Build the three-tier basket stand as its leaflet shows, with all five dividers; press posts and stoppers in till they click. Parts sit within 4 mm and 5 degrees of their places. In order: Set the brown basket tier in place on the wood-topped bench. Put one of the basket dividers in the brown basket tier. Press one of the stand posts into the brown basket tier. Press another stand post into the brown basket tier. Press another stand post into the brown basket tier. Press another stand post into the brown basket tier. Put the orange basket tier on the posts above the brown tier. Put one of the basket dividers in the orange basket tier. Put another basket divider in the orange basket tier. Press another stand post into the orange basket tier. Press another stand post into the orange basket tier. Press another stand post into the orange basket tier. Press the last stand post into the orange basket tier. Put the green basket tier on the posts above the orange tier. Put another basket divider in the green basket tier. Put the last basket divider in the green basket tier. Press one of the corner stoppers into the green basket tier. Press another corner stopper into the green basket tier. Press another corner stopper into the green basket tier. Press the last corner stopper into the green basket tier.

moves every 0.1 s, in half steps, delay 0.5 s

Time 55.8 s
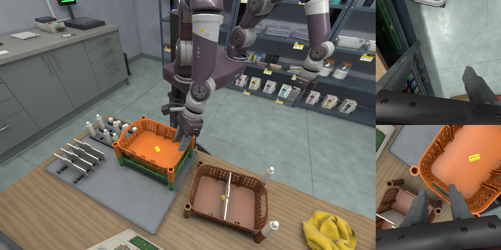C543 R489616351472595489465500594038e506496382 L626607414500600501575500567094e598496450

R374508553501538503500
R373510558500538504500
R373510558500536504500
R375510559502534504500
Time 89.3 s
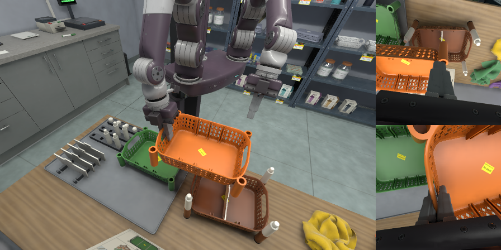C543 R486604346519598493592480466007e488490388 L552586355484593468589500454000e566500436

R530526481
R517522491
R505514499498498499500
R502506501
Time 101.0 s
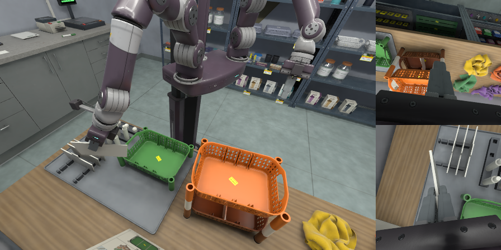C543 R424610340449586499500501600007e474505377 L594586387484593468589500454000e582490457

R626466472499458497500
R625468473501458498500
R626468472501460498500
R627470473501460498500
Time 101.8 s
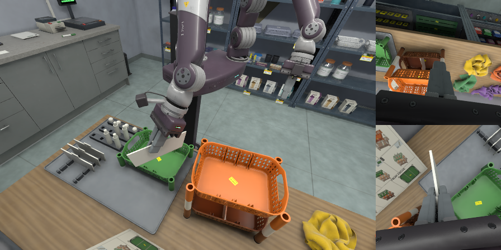C543 R477595326458586471443500582007e501491387 L594586387484593468589500454000e582490457

R630490472499464497500
R627502473499468497500
R621514476499472497500
R600534480499476497500
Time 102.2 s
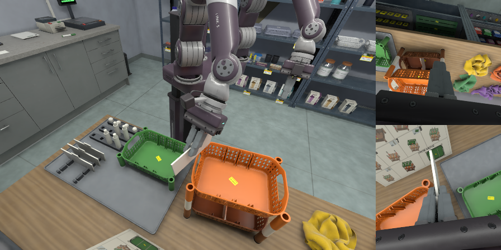C543 R504589319468586461422499563007e510489389 L594586387484593468589500454000e582490457

R571548486498484499500
R538544494498492499500
R513530501
R502514501
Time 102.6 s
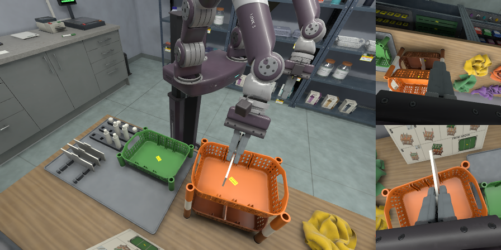C543 R532588313478587455409499542007e520492386 L594586387484593468589500454000e582490457

R499504502
hold
R501498503
hold
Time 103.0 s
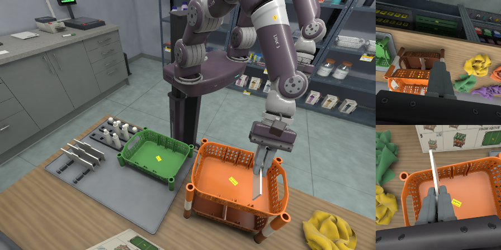C543 R548597309484587453405499531007e529500380 L594586387484593468589500454000e582490458

R502502501
R501506498502498501500
R501506498
R502506501
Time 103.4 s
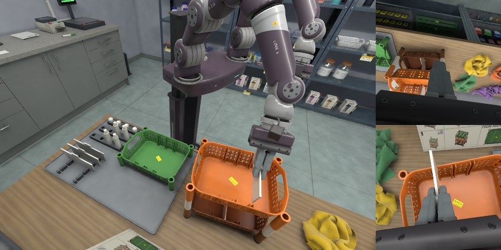C543 R548599309485587452405500530007e529501379 L594586387484593468589500454000e582490458

R502508504
R501510505
R500510504
R500508504
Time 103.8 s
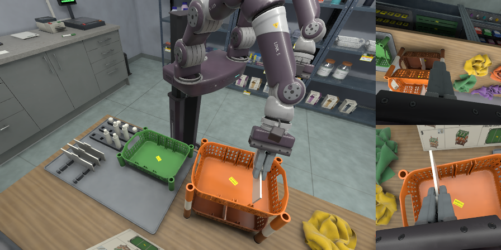C543 R548600309485587453405499530007e530502378 L594586387484593468589500454000e582490458

R500508504
R501508505
R501508505
R501510505
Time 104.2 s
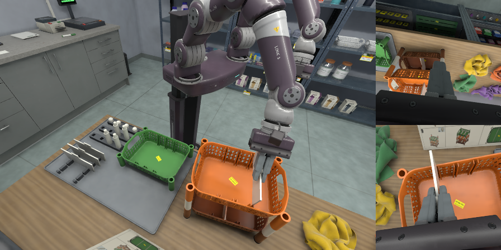C543 R549602309485587453404499529007e530503378 L594586387484593468589500454000e582490458

R500510504
R500508504
R501508505
R501508505
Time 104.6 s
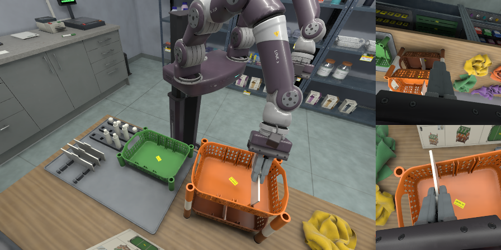C543 R549604309485587453405499530007e531504377 L594586387484593468589500454000e582490458

R501508505
R502510504
R501510503
R500508504
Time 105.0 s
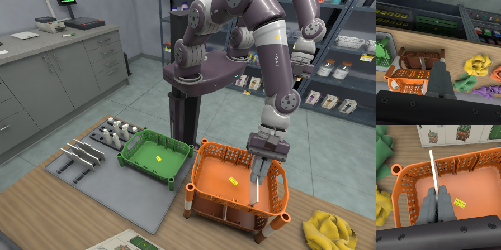C543 R549607310485587453404499530007e532505376 L594586387484593468589500454000e582490458

R501508505
R501508505
R501506505
R500504507
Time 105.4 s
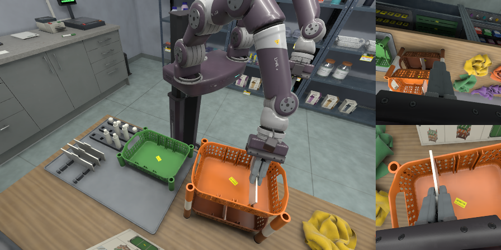C543 R549609310484587453405499530007e533507376 L594586387484593468589500454000e582490458

R499504506501496498500
R499506506
R499506506
R500506504
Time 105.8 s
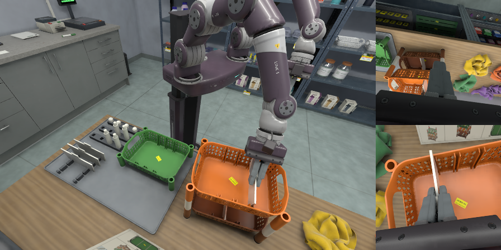C543 R549611310484587453405499530007e533508375 L594586387484593468589500454000e582490458

R501508503500502500500
R499510502
R499508502
R499508502
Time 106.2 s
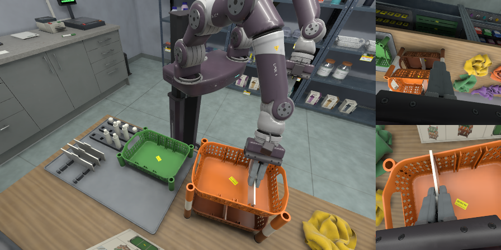C543 R549613311486587453404500528007e533509375 L594586387484593468589500454000e582490458

R501508503
R501508503
R501510503
R499510502
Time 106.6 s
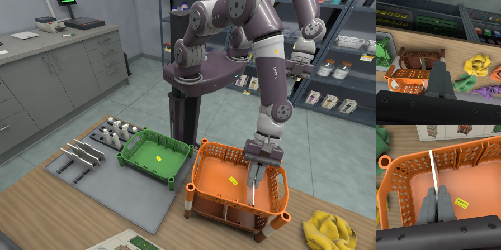C543 R549615311485587453404500529007e534510374 L594586387484593468589500454000e582490458

R499498502500500500500
hold
hold
hold
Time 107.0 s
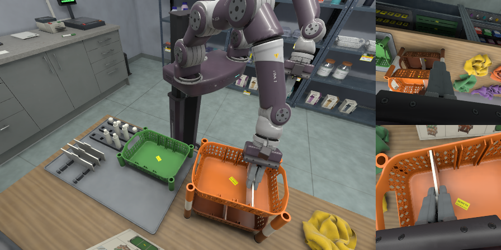C543 R549618311485587453404500529007e534512373 L594586387484593468589500454000e582490458

hold
hold
R501498503500500500510
hold
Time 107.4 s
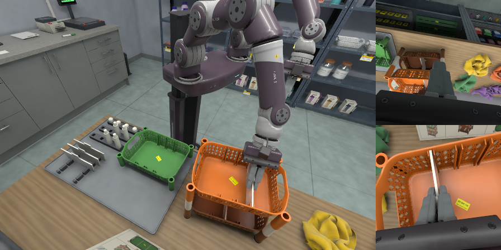C543 R549618311485587452404500529007e534512373 L594586387483593468589500454000e582490457

hold
R498498503
hold
R499488502
R499474502
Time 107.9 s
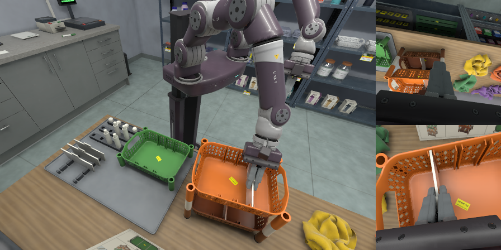C543 R549618311485587452404499529009e534512373 L594586387484593468589500454000e582490458

R496448502
R491424504502502501500
R457424514502510501500
R413440526500518500500
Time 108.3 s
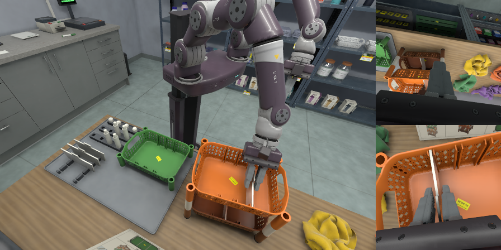C543 R549618311485587452404500529017e534512374 L594586387484593468589500454000e582490458

R381462532500526500500
R368484536500532500500
R368502536502534501500
R367510538501536503500
